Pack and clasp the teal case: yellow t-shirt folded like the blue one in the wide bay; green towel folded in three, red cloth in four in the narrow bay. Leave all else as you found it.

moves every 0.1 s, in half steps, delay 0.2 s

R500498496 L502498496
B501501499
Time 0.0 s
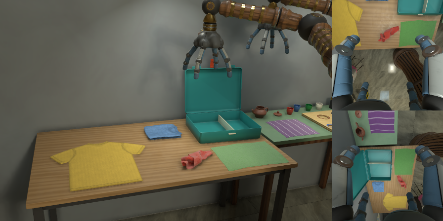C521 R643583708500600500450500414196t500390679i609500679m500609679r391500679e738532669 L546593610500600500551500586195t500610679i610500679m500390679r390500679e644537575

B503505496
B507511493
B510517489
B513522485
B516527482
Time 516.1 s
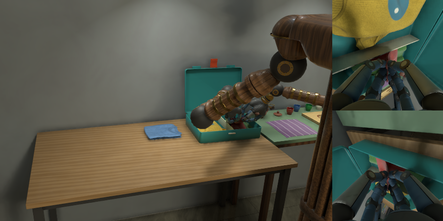C521 R629698725451580536455512412006t500489679i513503680m501514680r489499679e755645650 L608698720527580554419489557005t500511679i513497680m501487680r488501679e543642588

hold
hold
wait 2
Lt500509500i506503500m499493501r493499501
L500496498
Lt500510499i504502500m499495500r493499501
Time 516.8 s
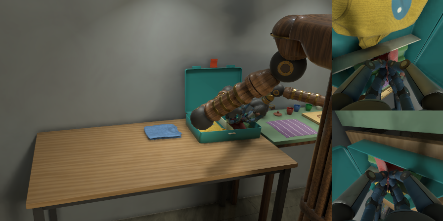C521 R629698724451580535455512412006t500489680i513503680m501514680r489499679e755646650 L609698719527580554419489557005t500512679i513497680m501487680r487501679e543643587

Lt500510500i501500499m499500498r493499500
Lr493499500
Lm500501499r493500500
Lr495500499
hold
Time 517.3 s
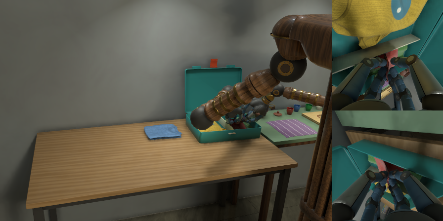C521 R629698724451580535455512412006t500489679i513503680m501514680r489499679e756646650 L608698719527580554419489557024t500527679i517500679m500483679r477500680e543643587

hold
Rt500491500i506497500m499505500r493501501 Lr499500500
hold
Rt500490500i504497500m499504500r493501501
Rt500490500i501499499m500501499r493501500
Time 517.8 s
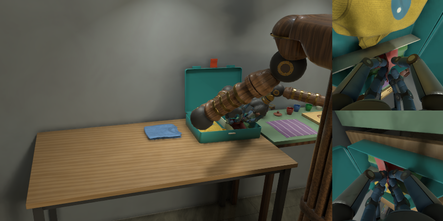C521 R629698724451580535455512412014t500483679i516501679m500517680r485499679e756646650 L609698719527580554419489557025t500527679i517500679m500483679r473500679e543643587

Rm500499499r493501500
Rr493500500
Rr494500500
Ri501499501
Ri502499501
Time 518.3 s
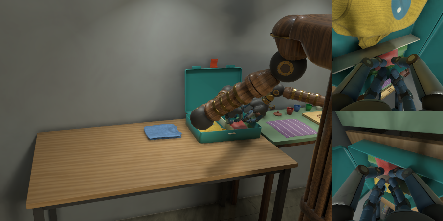C521 R629698724451580535455512412025t500473679i517500678m500517679r475500679e755646650 L609698719527580554419489557025t500527679i517500679m500483679r473500679e543643587

Ri502499502
Ri502500502
Ri502500501
Ri501500500
R502498494i499500498 L502498494
R504498488i499501498 L504498488
R504498482i499501498 L504498482
R507496478 L505496478502500502500
R507494474i501500501 L503494476
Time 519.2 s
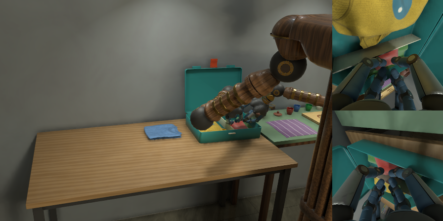C521 R630698723451580536455512412025t500473679i516500678m500517679r473500679e756647649 L609698717527580554419489557025t500527679i517500679m500483679r473500679e543643585

R507492474 L505492472
R507490474 L505490472
R509488474 L505486474
R509482476 L503482474
R509478478 L501480474
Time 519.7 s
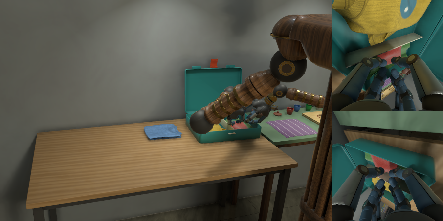C521 R631696716451580536455512412025t500473679i517501678m500517679r473500679e760649645 L610696711527579555419488557025t500527679i517500679m500483679r473500679e541645580

R511478478 L501478476
R509476480 L501476480
R508476482 L498478482498500500500
R508478484498500500500 L498478482
R508476484 L498476482498500498500
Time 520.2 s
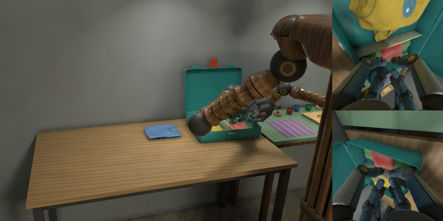C521 R634690710451580536455512412025t500473679i517501678m500517679r473500679e763649643 L610690705527579555419488557025t500527679i517500679m500483679r473500679e539645576

R508474484498500500500 L498474482
R508474486 L498472484498500500500
R508474488498498498500 L498472484
R510472488 L498472486498502500500
R508472488498500500500 L496474488496502500500
